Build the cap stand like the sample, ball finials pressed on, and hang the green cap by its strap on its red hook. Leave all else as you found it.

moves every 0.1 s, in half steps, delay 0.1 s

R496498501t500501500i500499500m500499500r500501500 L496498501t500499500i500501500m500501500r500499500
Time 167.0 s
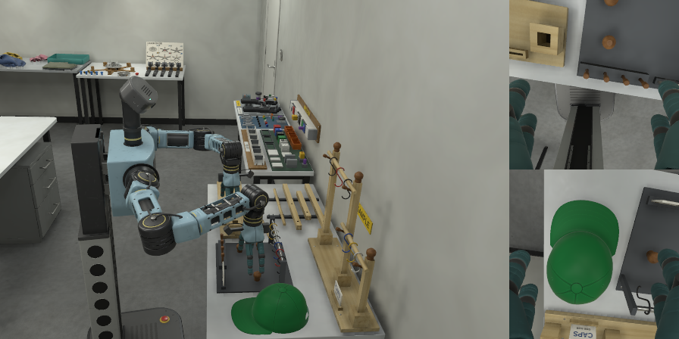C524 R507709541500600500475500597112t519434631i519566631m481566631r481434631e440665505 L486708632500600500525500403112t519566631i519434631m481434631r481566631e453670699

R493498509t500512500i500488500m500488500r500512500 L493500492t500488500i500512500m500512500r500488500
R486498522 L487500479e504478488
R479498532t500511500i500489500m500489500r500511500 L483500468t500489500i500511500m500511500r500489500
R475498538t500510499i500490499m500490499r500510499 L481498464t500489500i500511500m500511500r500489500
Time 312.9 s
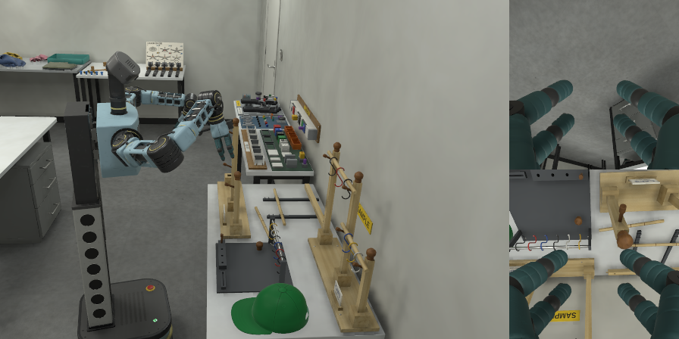C524 R481661639529595504492498600046t519469631i519531631m481531631r481469631e433638573 L411713830475594523432500427039t519528630i519473631m481473631r481528631e349656806

R473554367500502506500
R471556368500502506500
R472558370500502506500
R471562373498502507500e404572467
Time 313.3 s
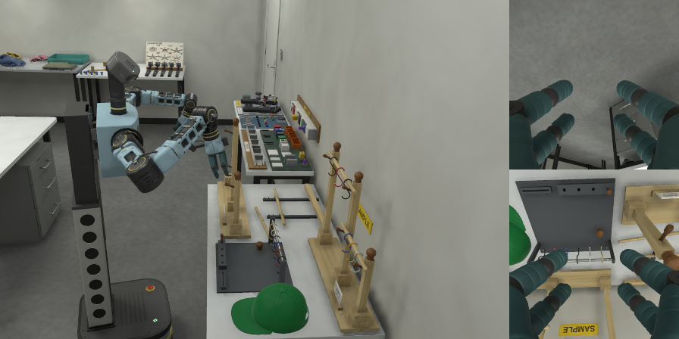C524 R477670618527596505493497600046t519469631i519531631m481531631r481469631e418650562 L411713830475594523432500427039t519528630i519473631m481473631r481528631e349656806

R470566375498502507500e407574477
R467570378498502507500 Le503496501
R464576383500500506500
R462582388500500506500
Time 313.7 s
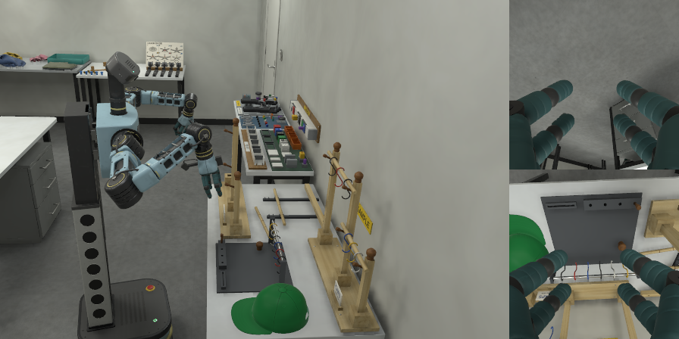C524 R472680597524597505494496600046t519469631i519531631m481531631r481469631e402662558 L411713830475594523432500427039t519528630i519473631m481473631r481528631e349656806

R455590395498500507500
R452596404496502508500
R445602415495502510500
R442602423494500515500
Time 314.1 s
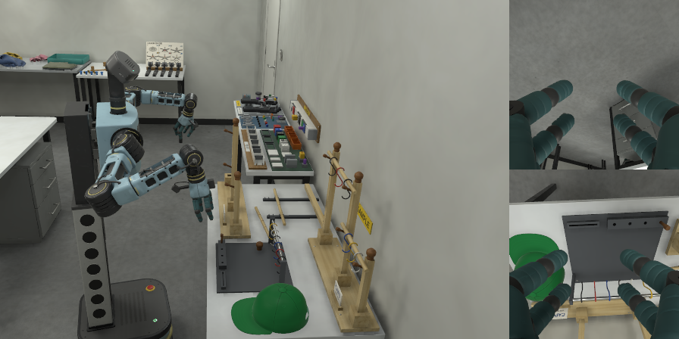C524 R466694580520598505494496600046t519469631i519531631m481531631r481469631e386670558 L411713830475594524432500427039t519528630i519473631m481473631r481528631e350655806

R440590417493500522500
R441574408492500526500
R451552413491500524500
R463534428495500521500e491494499
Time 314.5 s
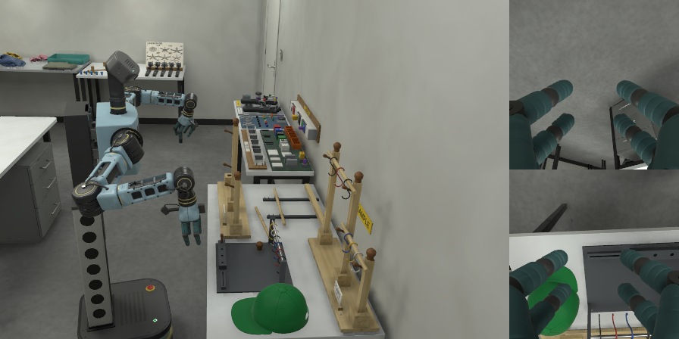C524 R456710566510599502494498600046t519469631i519531631m481531631r481469631e376670560 L411713830475594524432500427039t519528630i519473631m481473631r481528631e350655806

R477518453
hold
hold
hold
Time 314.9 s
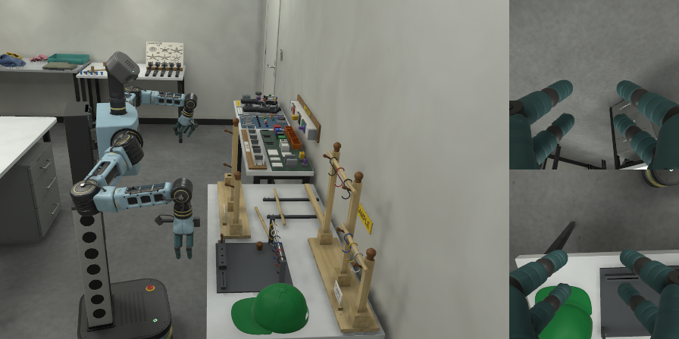C524 R451715557501600501494500600046t519469631i519531631m481531631r481469631e375670560 L411713830475594524432500427039t519528630i519473631m481473631r481528631e350656806

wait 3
R498498501
R497498503
hold
hold
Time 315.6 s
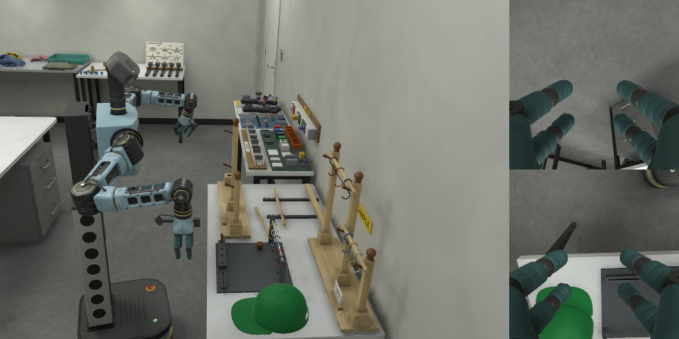C524 R451714557501600500494500600046t519469631i519531631m481531631r481469631e375670560 L411713830475594524432500427039t519528630i519473631m481473631r481528631e350656806

R498500501
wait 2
B502501497
B506502489
B513505477
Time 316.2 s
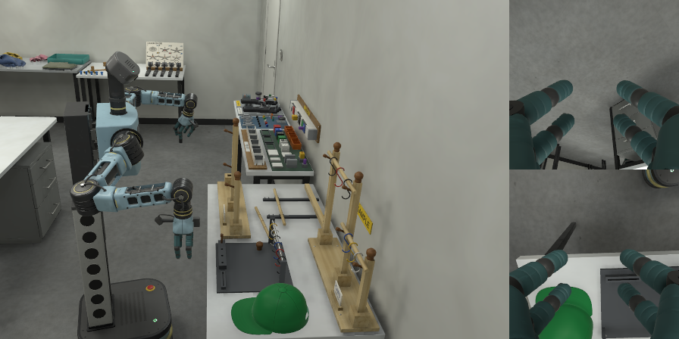C524 R451714557501600500495500600046t519469631i519531631m481531631r481469631e375670560 L412713830475594524431500427039t519528630i519473631m481473631r481528631e350656806

R503500501498500501500 B520508465
B527510454
B532511445
B537512436
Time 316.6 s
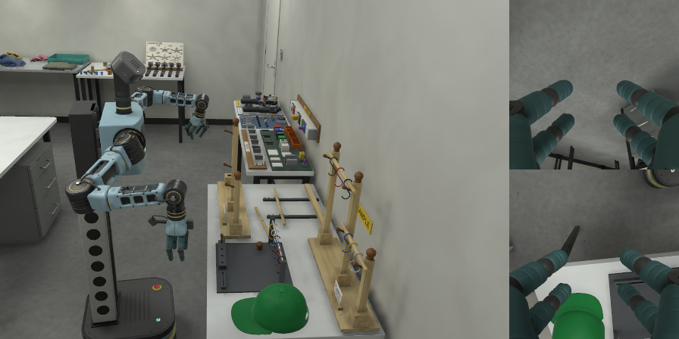C524 R445714553501600499504500600046t519469631i519531631m481531631r481469631e370670564 L433712829478594526425500434039t519528630i519473631m481473631r481528631e369656811

B541514429
B544514425
B545515422
B545515421
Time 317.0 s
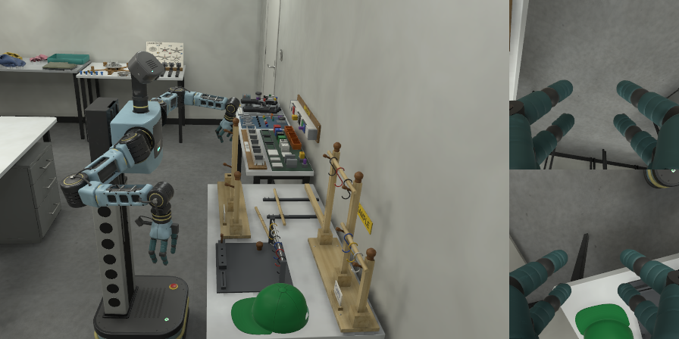C524 R434714548501600499524501597046t519469631i519531631m481531631r481469631e362669573 L477713820483594530413500451039t519528630i519473631m481473631r481528631e412656816

B545514423
B543514426
B540513431
B536512438
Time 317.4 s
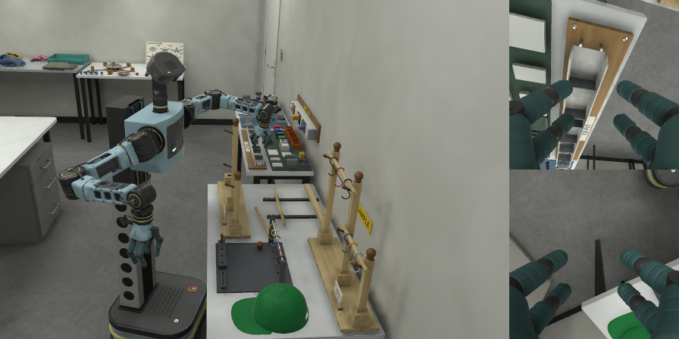C524 R420714545500600499546501589046t519469631i519531631m481531631r481469631e355669585 L524713800490594533404500472039t519528630i519473631m481473631r481528631e459656810

B531510447
B525509457
B518507468
B511505479
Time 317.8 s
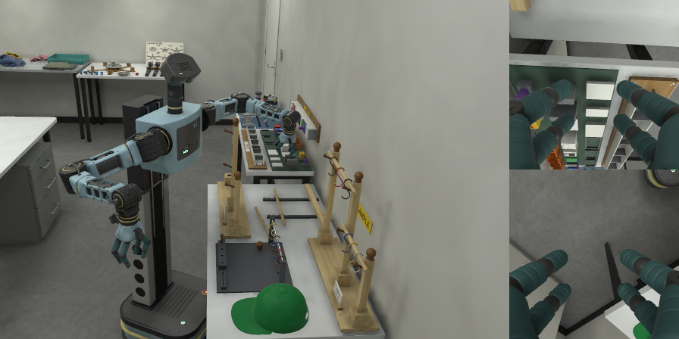C524 R410714544500600499560501580046t519469631i519531631m481531631r481469631e352670595 L554713779496594534401500488039t519528630i519473631m481473631r481528631e491656800

hold
hold
hold
hold
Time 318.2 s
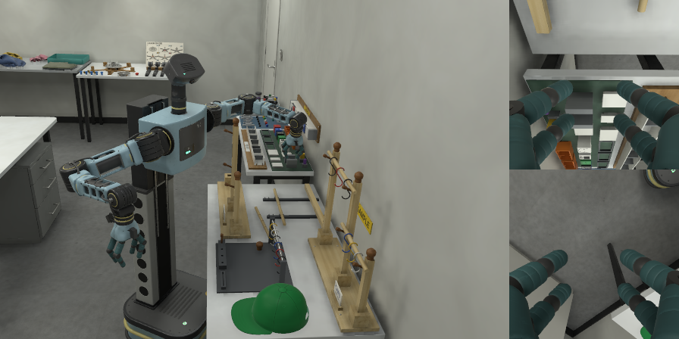C524 R407714544500600499563501578046t519469631i519531631m481531631r481469631e352670597 L560713774497594534400500492039t519528630i519473631m481473631r481528631e498656797

hold
hold
hold
hold
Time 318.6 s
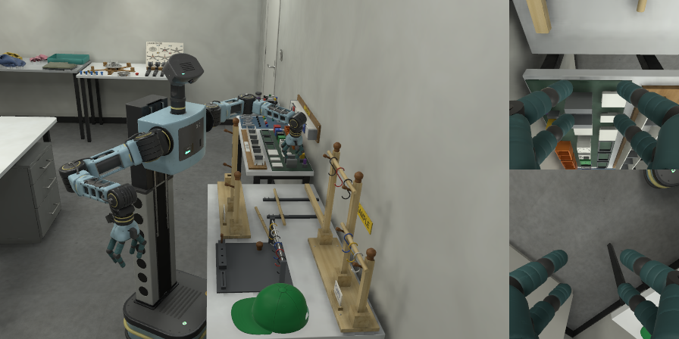C524 R407715544500600499563501578046t519469631i519531631m481531631r481469631e352669597 L560713773497594534400500492039t519528630i519473631m481473631r481528631e498656797

L509510484
L524524466
L543544441
L557556421
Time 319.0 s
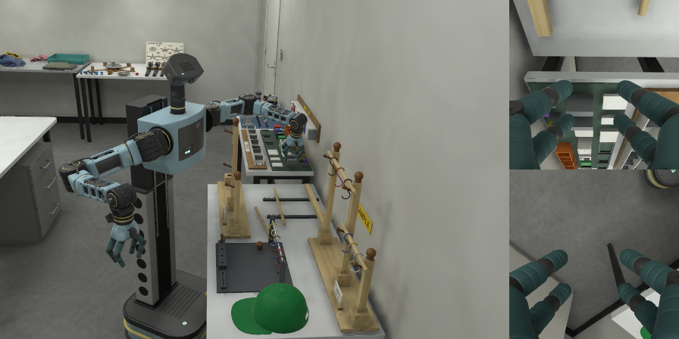C524 R407714544500600499563501578046t519469631i519531631m481531631r481469631e352669597 L561714771497594534400500492039t519528630i519473631m481473631r481528631e500656796

L566566410
L570568402
L572570401
L572570401
